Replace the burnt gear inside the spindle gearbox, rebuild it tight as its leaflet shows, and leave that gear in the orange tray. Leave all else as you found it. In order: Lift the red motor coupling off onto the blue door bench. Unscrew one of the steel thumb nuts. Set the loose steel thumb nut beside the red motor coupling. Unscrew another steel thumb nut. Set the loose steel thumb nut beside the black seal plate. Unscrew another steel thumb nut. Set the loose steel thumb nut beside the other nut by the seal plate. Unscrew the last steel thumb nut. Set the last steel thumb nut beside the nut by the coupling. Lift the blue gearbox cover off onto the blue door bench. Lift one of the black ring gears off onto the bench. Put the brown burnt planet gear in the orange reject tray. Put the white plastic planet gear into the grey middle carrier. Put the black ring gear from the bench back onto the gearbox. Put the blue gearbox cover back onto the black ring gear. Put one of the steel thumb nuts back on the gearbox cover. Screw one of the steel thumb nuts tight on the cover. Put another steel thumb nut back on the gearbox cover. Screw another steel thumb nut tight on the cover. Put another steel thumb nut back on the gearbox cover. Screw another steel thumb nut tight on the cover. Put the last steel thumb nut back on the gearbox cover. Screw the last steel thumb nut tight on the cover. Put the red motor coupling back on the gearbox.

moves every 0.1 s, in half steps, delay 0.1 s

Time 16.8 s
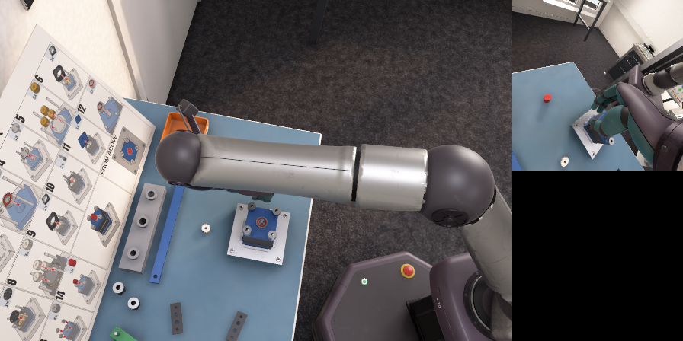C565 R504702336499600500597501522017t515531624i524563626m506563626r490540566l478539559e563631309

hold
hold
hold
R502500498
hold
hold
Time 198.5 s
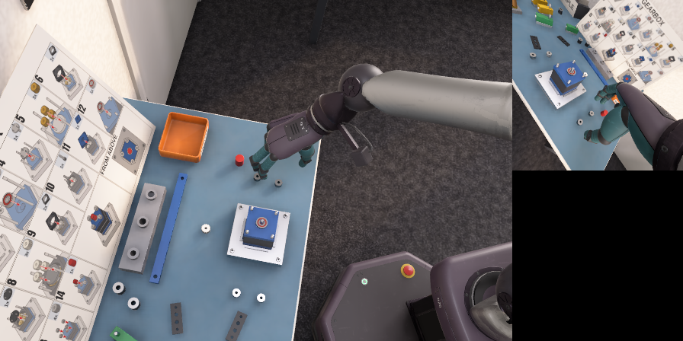C565 R520705350500600500403499477067t515506625i523588626m506588625r490540566l479539559e609611318

R455480375500556500500
R456492381500554500500
R463498397500548500500
R472498427500536502500
R484498458
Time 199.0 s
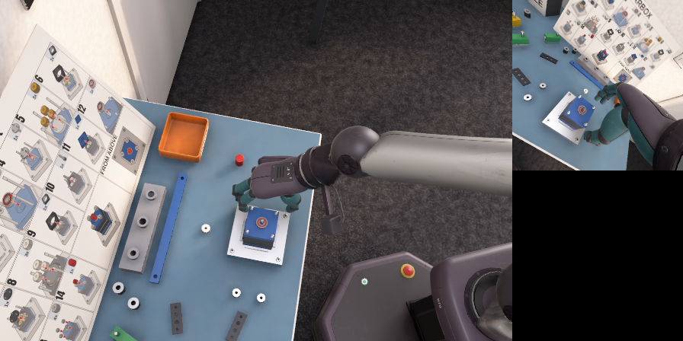C565 R511702327501600500401501512068t515506625i523588626m506588625r490540566l479539559e610606300

R493498482
hold
hold
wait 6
R502526500
R502550500500502498500
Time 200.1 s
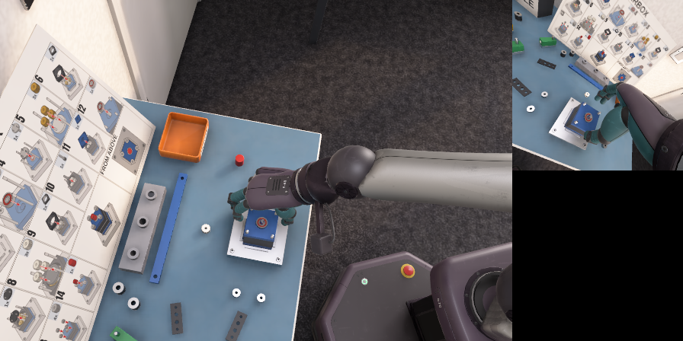C565 R510702323500600499402500518068t515506625i523588626m506588625r490540566l479539559e610606297

R502554500
R502538500
R502518500
hold
R502502500
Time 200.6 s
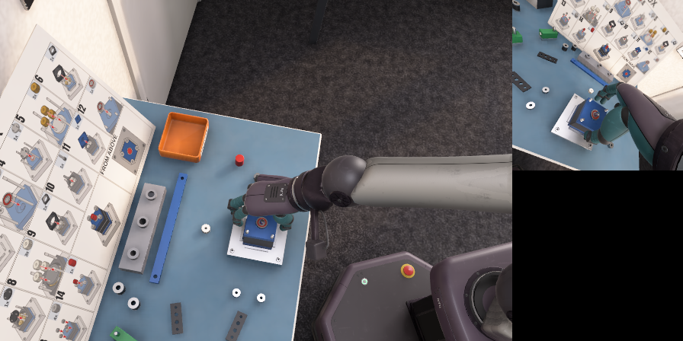C565 R510710323501600500402501519068t515506625i523588626m506588625r490540566l479539559e606607300

Rt500504500i500496500m500495500
hold
Rm500495500
Rt500503500i500496500m500495500
Rt500504500i500496500m500495500
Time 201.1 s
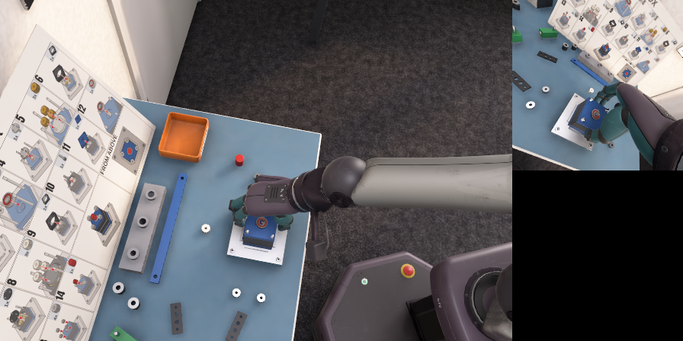C565 R510710323500600500402501519060t515509625i523584626m506584625r490540566l479539559e605607300

Ri500496500m500495500
Rt500499500i500496500m500501500
Rt500502500i500499500m500498500
Rt500507499i500497499m500496499r500500498l500500498
Rt501512499i500496500m500493499r500500497l501500497
Ri500495499
Rt501512499i500493500m500492499r500500497l501501497
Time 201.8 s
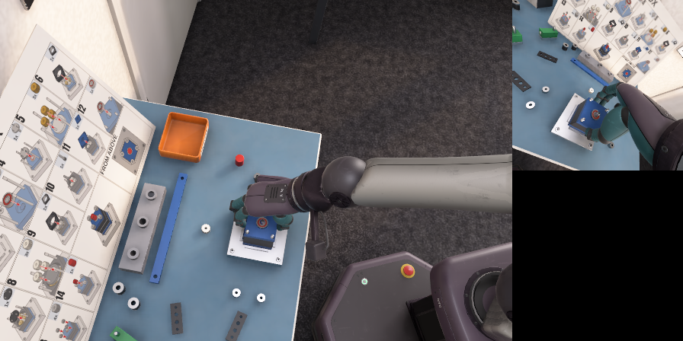C565 R510710323501600500402501519054t515512624i524581625m506581625r490540564l479539558e605607300

Rr500500497
Rl500500498
Ri499494499r500500497l500500498
hold
Rr500501497l500501498
R502496500
R502490500
